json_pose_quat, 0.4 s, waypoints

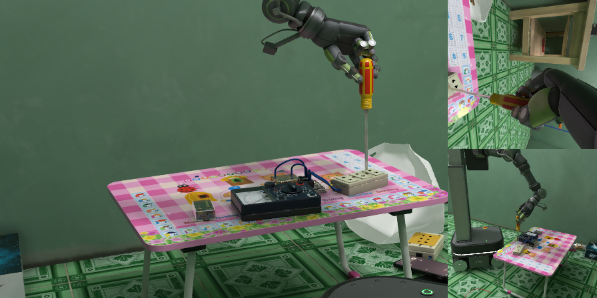R 273 -468 520, -62 26 -74, -38 -92 -1, 19, tips 17 35 112, 27 69 114, 7 70 114, -12 47 55, -26 42 54. Camera -175 918 766, 47 -85 -26, -88 -47 -5
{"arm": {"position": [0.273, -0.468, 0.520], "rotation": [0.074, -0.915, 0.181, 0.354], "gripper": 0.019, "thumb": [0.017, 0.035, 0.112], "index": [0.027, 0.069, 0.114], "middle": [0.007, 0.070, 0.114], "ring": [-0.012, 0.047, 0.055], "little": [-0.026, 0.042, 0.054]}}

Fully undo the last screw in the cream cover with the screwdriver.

{"arm": {"position": [0.273, -0.469, 0.513], "rotation": [0.068, -0.917, 0.165, 0.356], "gripper": 0.004, "thumb": [0.023, 0.067, 0.094], "index": [0.024, 0.051, 0.109], "middle": [0.006, 0.053, 0.107], "little": [-0.025, 0.043, 0.054]}}
